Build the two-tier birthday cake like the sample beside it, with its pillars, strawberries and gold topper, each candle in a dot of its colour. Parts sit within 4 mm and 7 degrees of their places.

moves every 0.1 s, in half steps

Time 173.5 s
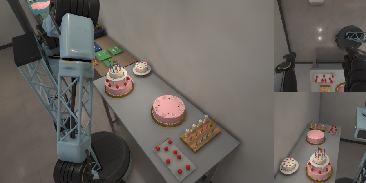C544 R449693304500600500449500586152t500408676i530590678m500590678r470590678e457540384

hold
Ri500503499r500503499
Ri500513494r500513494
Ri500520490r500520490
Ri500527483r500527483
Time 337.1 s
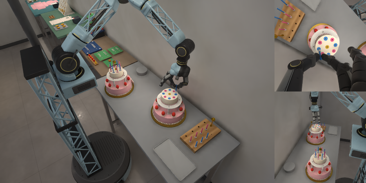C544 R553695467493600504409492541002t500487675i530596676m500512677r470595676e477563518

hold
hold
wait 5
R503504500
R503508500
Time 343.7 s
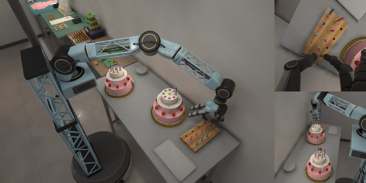C544 R601732424492600503409492541018t500478675i530624657m500520678r470624657e512621473

R500526500
R500544500
R500550500
R500546500
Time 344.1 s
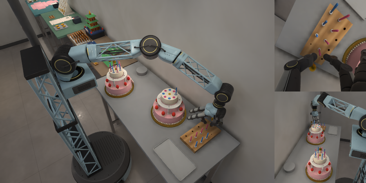C544 R601741424492600504409491541018t500478675i530624657m500520678r470624657e512626472

R500536500
R500524500
R500514500
hold
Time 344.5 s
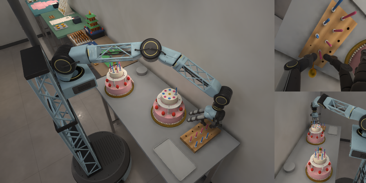C544 R601745424492600503409491541018t500478675i530624657m500520678r470624657e512630471

R499502502
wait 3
Rt500503500m500497500
Rt500504500m500496500
hold
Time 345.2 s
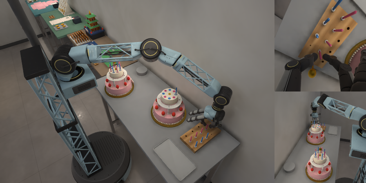C544 R601746424492600503409492541013t500481675i530624657m500517678r470624657e512630471

Rt500504500m500496500
Rt500504500m500496500
Rt500504500m500496500
Rt500504500m500496500
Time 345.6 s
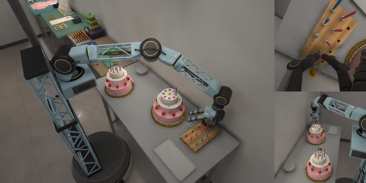C544 R601746424492600503409492541005t500485676i530624657m500513678r470624657e512630471

Rt500504500m500496500
Rt500501500m500497499
Rt500504498i500495504m500492496r500497503
Rt500507497i500493506m500487494r500493506
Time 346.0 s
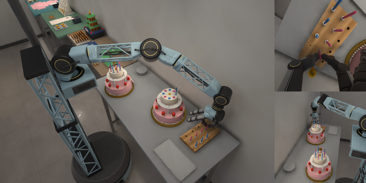C544 R601745424492600503409492541003t500486676i530622659m500512678r470623659e512630471

Ri500492506r500493506
R500492500t500508497i500492506m500488495r500492506
R500476500i500492506r500492506e498478499
R500446503i500492505r500492506
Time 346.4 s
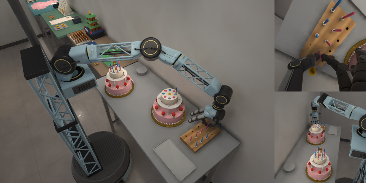C544 R601743424492600504409492541002t500486676i530612667m500511677r470613666e512629471

R498414506i500492505r500492505
R494394518i500492505r500493505
R491388534i500492505r500495503
R487392549i500492505r500496502
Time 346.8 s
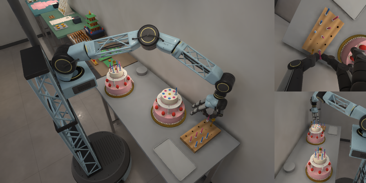C544 R600722428493600504409492541002t500486676i530602673m500511677r470605672e510614477

R482400562i500493503r500499500
R475410572i500496502r500498501
R466418580i500497501r500496502e464416568
R458428584
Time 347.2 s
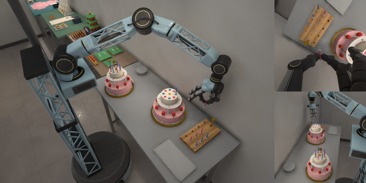C544 R594705443493600503409492541002t500486676i530596676m500511677r470601674e505597490

R448436586
R438446586i500499500r500497501
R429452584
R420462577r500497501
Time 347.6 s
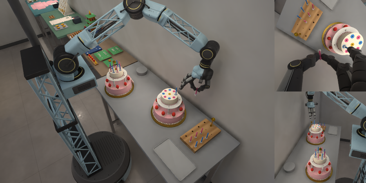C544 R581694460493600504409493541002t500486676i530595676m500511677r470598675e494581506

R409470571r500497501
R401482562
R395492553e432434548
R401504542e440444537
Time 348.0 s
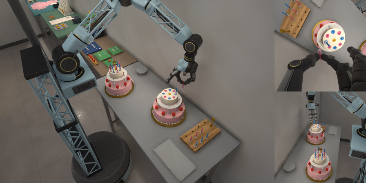C544 R564691471494600504409493541002t500486676i530595676m500511677r470595676e480566518

R415514530e455460525
R442522518
R470524509
R490518503
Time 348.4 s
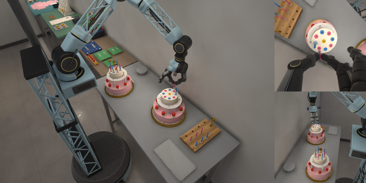C544 R551695475493600504409492541002t500486676i530595676m500511677r470595676e474561522

R498510499
hold
hold
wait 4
R500502500
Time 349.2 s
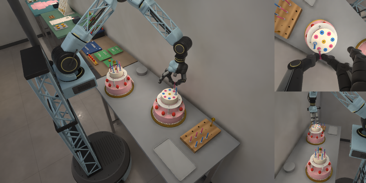C544 R551696475492600504409492541002t500486676i530595676m500511677r470595676e474562522

R500506500501500498500
R500510500504500498500
R500510500
R500510500
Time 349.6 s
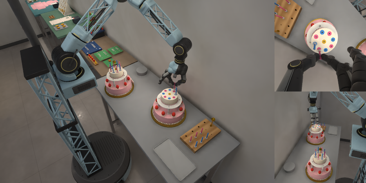C544 R551697475493600505409492541002t500486676i530595676m500511677r470595676e475562521

R499510502
R499510502
R500510500
R500510500
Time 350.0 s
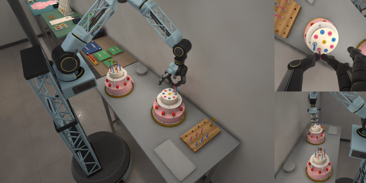C544 R551699475493600505409492541002t500486676i530595676m500511677r470595676e476563521

R500510500
R498510499
R498510499
hold
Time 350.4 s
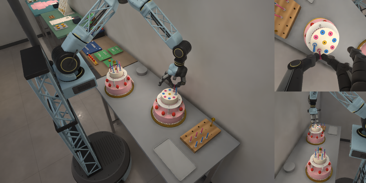C544 R551701475493600505409492541002t500486676i530595676m500511677r470595676e477564521

R500504500
R500500500
hold
hold
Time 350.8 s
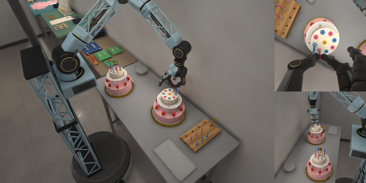C544 R551702475493600505409492541002t500486675i530595676m500511677r470595676e477564521

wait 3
Rt500505498m500493498
Rt500501499m500498499
Rt500499500m500500499
Rm500500499
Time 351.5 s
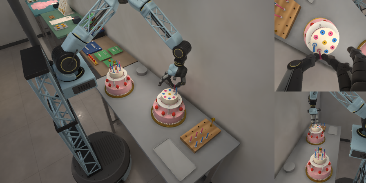C544 R551701475493600505409492541005t500485676i530595676m500513678r470595676e477564521

Rt500499500m500501500
Rt500499500
Rt500496500m500503500
Rt500493500i500512494m500507500r500512494
Ri500517491m500506500r500520489
Ri500517490r500520488
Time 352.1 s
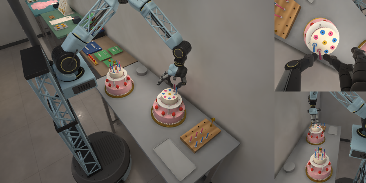C544 R551702475493600505409492541017t500479676i530608670m500519678r470610669e477564521

Ri500516489r500516489
Ri500513490r500511491
Ri500510492r500507494
hold
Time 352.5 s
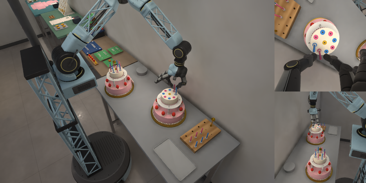C544 R551702475493600505409492541019t500478676i530622659m500520678r470621661e477564521

R500494500r500505496
R500478500
R501462496i500501499r500503497
R505450484
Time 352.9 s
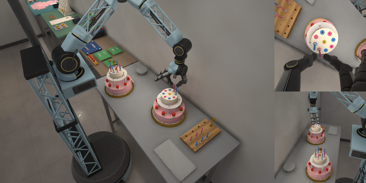C544 R551697475493600505409492541019t500478676i530624657m500520678r470624657e475562521

R513454464
R526478431
R538508406
R548530396499500502500
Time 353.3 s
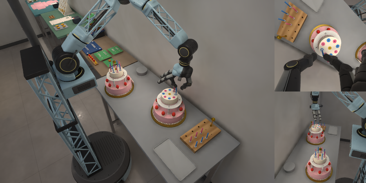C544 R557694460493600505409491541019t500478676i530624657m500520678r470625657e479563514

R553540399
R554546405
R557552408
R560558410
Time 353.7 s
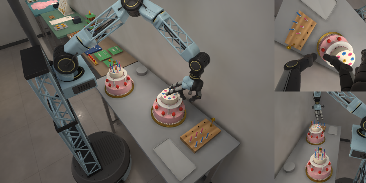C544 R568703441492600505409491541019t500478676i530624657m500520678r470625657e492576502

R562562417498500499500
R563562422e551578428
R567566428
R567572431
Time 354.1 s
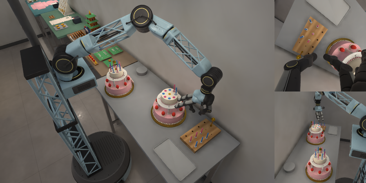C544 R581716426491600504409490541019t500478676i530624657m500520678r470625657e504593487

R562576440
R550572455
R535562471
R518544486
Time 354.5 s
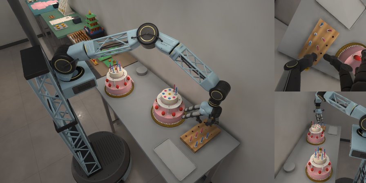C544 R590730417491600504409490541019t500478676i530624657m500520678r470625657e510611475

R507526498
R502510501
R499502502498500499500
hold
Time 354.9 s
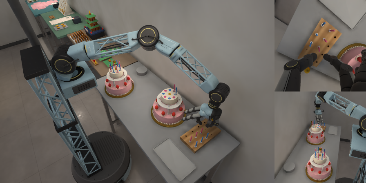C544 R591732417492600504409491541019t500478676i530624657m500520678r470625657e510613474

hold
hold
R500512500
R500528500
R500546500
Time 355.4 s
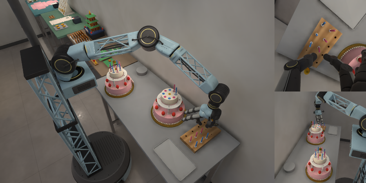C544 R591734417492600503409491541019t500478676i530624657m500520678r470625657e511615474

R500552500
R498548499
R498536499
R500524500
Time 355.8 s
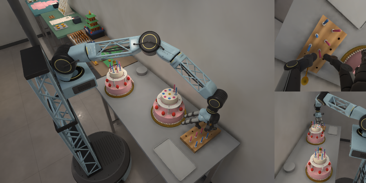C544 R590744417492600503409491541019t500478676i530624657m500520678r470625657e512621473

R502514501
hold
hold
hold
hold
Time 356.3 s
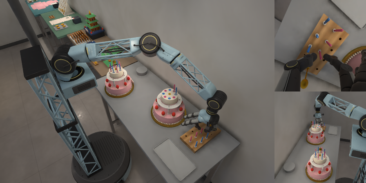C544 R591746417492600503409491541019t500478676i530624657m500520678r470625657e512623472

hold
Rt500503500m500497500
Rt500505500m500496500
hold
Rt500505500m500496500
Rt500505500m500496500
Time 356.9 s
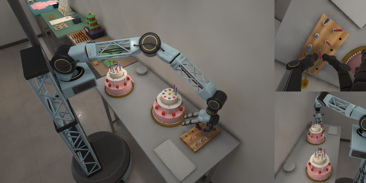C544 R591746417492600503409491541009t500483676i530624657m500515678r470625657e512623472

Rm500496500
Rt500505500m500496500
Rt500499500m500500501
Rt500502499i500499502m500495498r500498501
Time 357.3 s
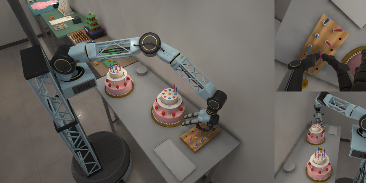C544 R591746417492600503409491541005t500485676i530624657m500514679r470624657e512623472

Rt500505497i500495504m500490495r500493506
Rt500508496i500493506m500487494r500493506
Ri500492506m500489495r500492506
R500492500t500508497i500492506r500492506
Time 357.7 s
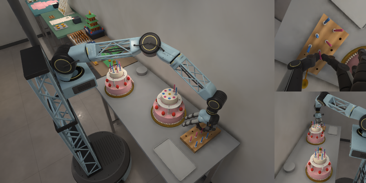C544 R591746417492600503409491541002t500487675i530617663m500512677r470616664e512623472

R500474500i500492506r500492506
R493446505i500492505r500492505
R485418516i500492505r500492505e486426527
R470400532i500492505r500492505e480402542
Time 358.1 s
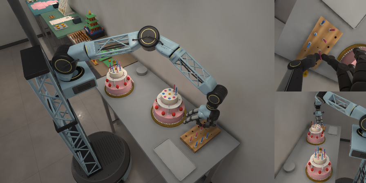C544 R589734419493600503409492541002t500487675i530607670m500512677r470606670e511615475

R456400547i500492505r500492505
R446408557i500492504r500492504
R441416566i500492504
R436420569
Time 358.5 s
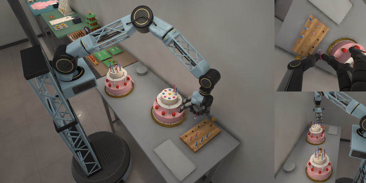C544 R578716430493600503409493541002t500487675i530597675m500512677r470597675e504594488

R433424572i500496502m500489495r500497501
R431428573
R431434575
R428438576e434420558
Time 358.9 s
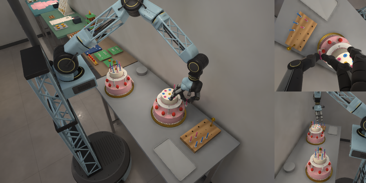C544 R564702444494600503409493541002t500487675i530595676m500512677r470595676e492576502

R426442579
R428452576
R437468568
R456490547
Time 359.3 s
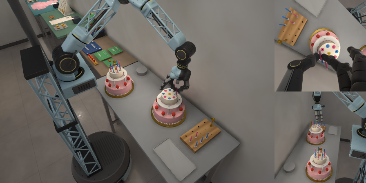C544 R551693459493600503409493541002t500487675i530595676m500512677r470595676e479562513

R477508526
R491514508
hold
hold
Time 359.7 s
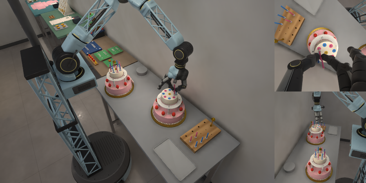C544 R549695461492600503409492541002t500487675i530595676m500512677r470595676e477561515

hold
hold
hold
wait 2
R500504500
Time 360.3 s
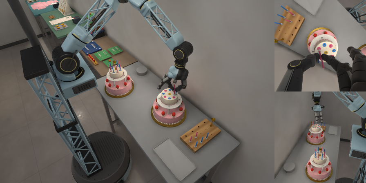C544 R549695461492600504409492541002t500487675i530595676m500512677r470595676e477561515

R500508500502500501500
R501510498
R501510498502500501500
R501510498
